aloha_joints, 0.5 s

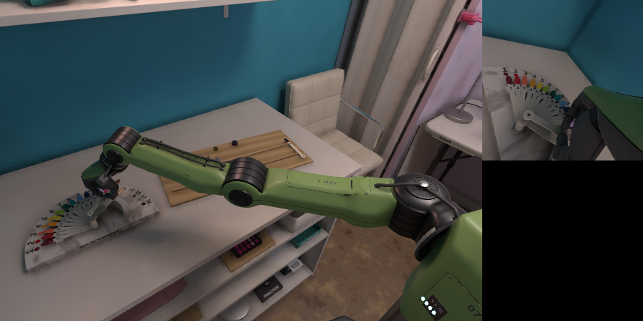R joints 79 31 25 -69 9, 698 -531 79, -1 0 -100, 80 -60 -1, 0, tips 18 35 107, 19 56 108, 7 43 71, -10 40 63. Torso joints 553. Base. Camera 522 73 659, -26 -73 -64, -95 30 4
[1.382, 0.535, 0.428, -1.208, 0.148, 0.00, 0.018, 0.035, 0.107, 0.019, 0.056, 0.108, 0.007, 0.043, 0.071, -0.010, 0.040, 0.063, 0.553, 0.000, 0.000, 0.000]

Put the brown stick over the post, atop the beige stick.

[1.408, 0.534, 0.363, -1.161, 0.145, 0.00, 0.018, 0.036, 0.105, 0.019, 0.055, 0.107, 0.007, 0.043, 0.071, -0.010, 0.041, 0.064, 0.553, 0.000, 0.000, 0.000]
